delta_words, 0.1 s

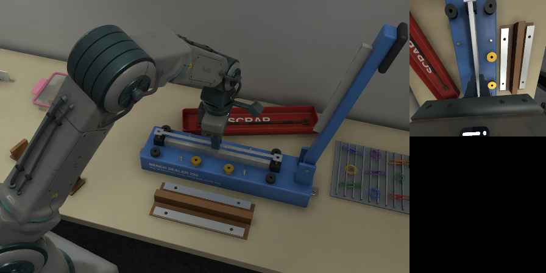R 45 845 730, 1 100 0, -27 0 -96, 7. Base. Camera 951, 1 75 66, 100 -2 0

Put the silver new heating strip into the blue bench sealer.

R down 7 tipaway 0 close 2 B500500500
